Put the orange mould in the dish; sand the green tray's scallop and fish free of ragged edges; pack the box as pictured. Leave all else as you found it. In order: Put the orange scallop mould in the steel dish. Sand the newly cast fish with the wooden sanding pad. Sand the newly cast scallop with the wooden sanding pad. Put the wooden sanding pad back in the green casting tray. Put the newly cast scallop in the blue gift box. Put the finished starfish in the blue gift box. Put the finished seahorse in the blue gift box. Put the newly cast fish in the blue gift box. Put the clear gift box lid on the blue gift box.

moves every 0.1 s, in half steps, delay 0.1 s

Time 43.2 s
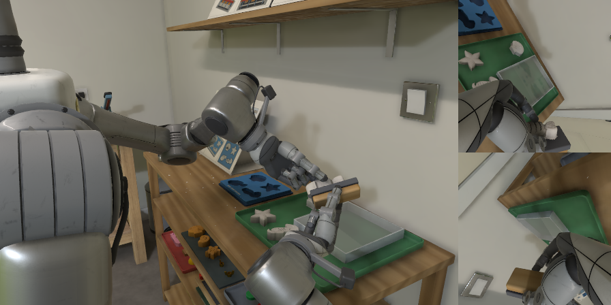C518 R549573396549441564524580556020t515526634i516576635m507549568r489546561e460624303 L548566406575537445480433428015t515471633i517428636m507452568r489453560e463567479

Rt501533488 L514494495t502472490
Rt501533488 L456508496t502472490
Rt501533488 L425518495t502472491
Rt501533488 L431520495t502472491
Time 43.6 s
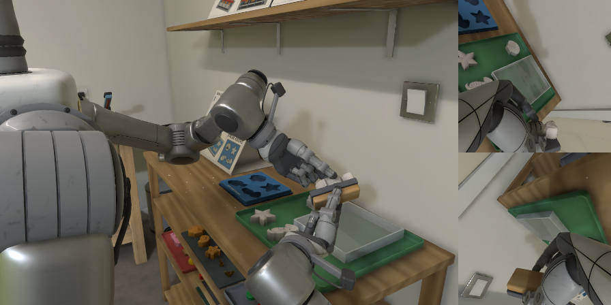C518 R549573395549441564523580556020t515526634i515576635m507549568r489546561e460624303 L544567406576536445480433428015t515471633i518428636m507452568r489453560e462568480

Rt501533488 L483506496t502472491
Rt501533488 L540490496t502472491
Rt501533488 L571480495t502472490
Rt501533488 L567480494t502472490e532484476
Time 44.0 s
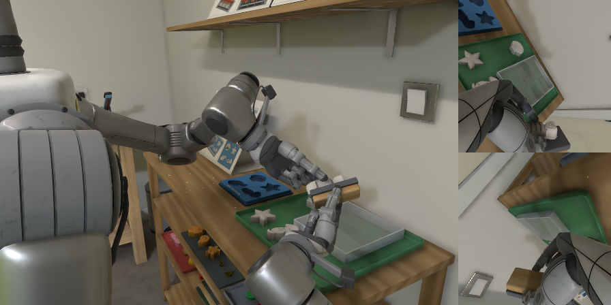C518 R549573396549441564524580556020t515526634i516576635m507549568r489546561e460624303 L548566406575537445480433428015t515471633i517428636m507452568r489453560e463566479

Rt501533488 L513490491t502472490
Rt501533488 L455502489t502472490
Rt501532489 L424510488t502473491
Rt501533488 L428512486t502473491
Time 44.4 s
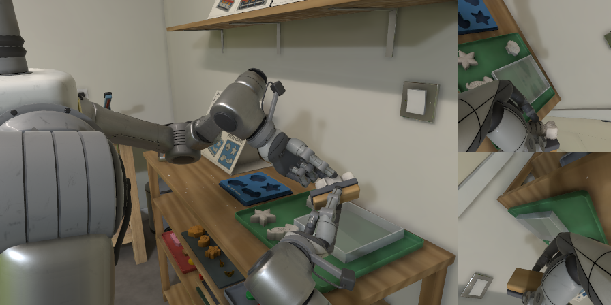C518 R549573395549441564523580556020t515526634i515576635m507549568r489546561e460624303 L544566405576536445480433428015t515471633i518428636m507452568r489453560e463567479

Rt501533488 L482502489t502473491
Rt501533488 L540488494t502473491i504534485
Rt501533488 L571478495t502473491e532482476
Rt501533488 L567480494t502472491
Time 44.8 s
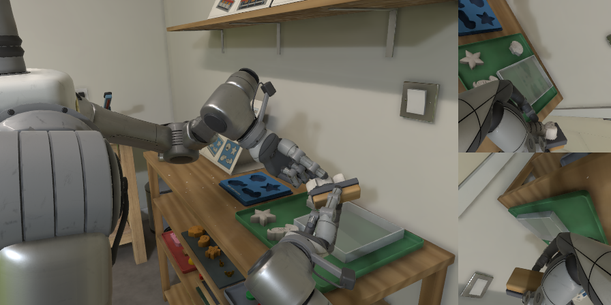C518 R549573395549441564523580556020t515526634i516576635m507549568r489546561e460624303 L548564405575537445480433428015t515471633i517428636m507452568r489453560e465566478

Rt501533488 L513494494t502472490
Rt500533488 L456510496t502472490
Rt500533488 L425520495t502472490
Rt501533488 L431520495t502472491
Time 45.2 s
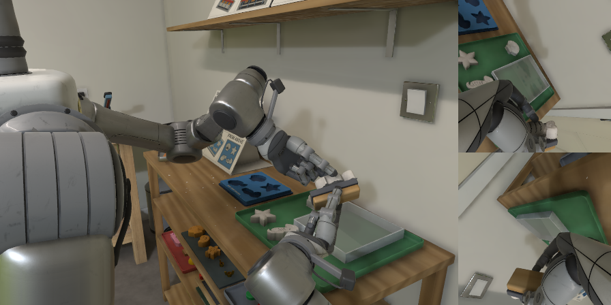C518 R549573395549441564523580556020t515526634i515576635m507549568r489546561e460624303 L544565405576536445480433428015t515471633i518428636m507452568r489453560e463567479

Rt501533488 L483506493t502472491
Rt500533488 L541490495t502472491
Rt500533488 L571480495t502472490e531480478
Rt500533488 L567480494t502472490e530486476
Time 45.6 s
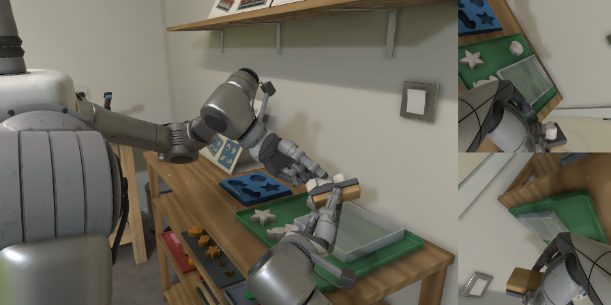C518 R550573395549441564523580556020t515526634i516576635m507549568r489546561e460624303 L548564405575537445480433428015t515471634i517428635m507452568r489453560e465566478

Rt500533488 L514494495t502472490
Rt500533488 L462510497t502472490
Rt500533488 L456510496t502472490
Rt500533488 L479506495t502472491
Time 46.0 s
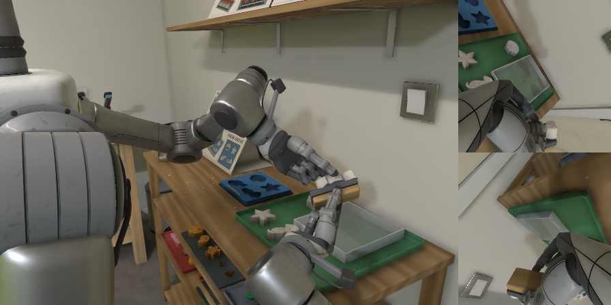C518 R549573396549441564523580556020t515526634i515576635m507549568r489546561e460624303 L546564405576536445480433428015t515471633i518428636m507452568r489453560e464566478

Rt500533488 Lt502472491
Rt500533488 Lt502472491
Rt500533488 L492504494t502472491
Rt500533488 L465510494t502472490
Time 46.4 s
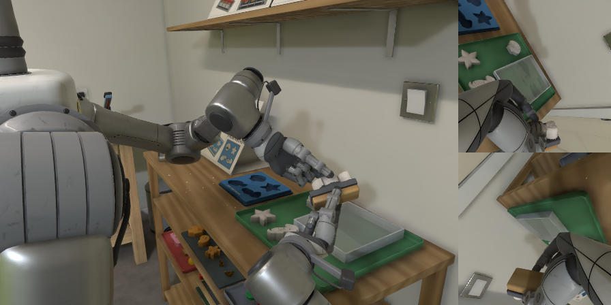C518 R549573395549441564523580556020t515526634i515576635m507549568r489546561e460624303 L546565405576536445480433428015t515471634i518428636m507452568r489453560e464567478

Rt500533488 L446516494t502472490
Rt500533488 L485504495t502472490
Rt500533488 L538488495t502472490
Rt500533488 L571480495t502472490
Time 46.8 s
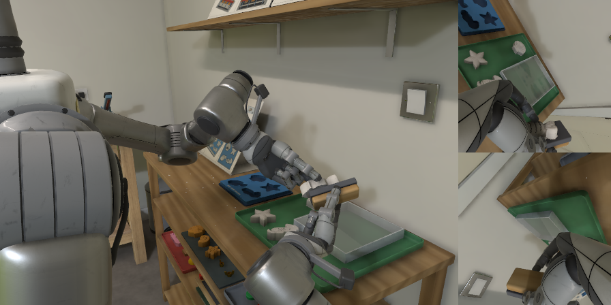C518 R549573395549441564524580556020t515526634i516576635m507549568r489546561e460624303 L543565405575536445480433428015t515471633i517428635m507452568r489453560e463567479

Rt500533488 L568482495t502472491e530484476
Rt500533488 L516494494t502472490e506504489
Rt499533488 L458510495t502472490
Rt499533488 L425518495t502472491
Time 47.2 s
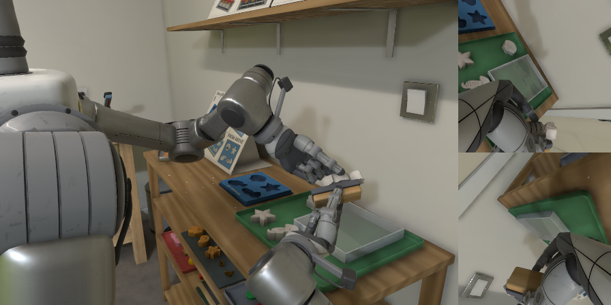C518 R549573395549441564523580556020t515526634i515576635m507549568r489546561e460624303 L548564405575536445480433428015t515471633i518428636m507452568r489453560e465566478

Rt500533488 L428520495t502472491
Rt500533488 L482506495t502472491
Rt500533488 L541492495t502472491
Rt499533488 L573480494t502472490
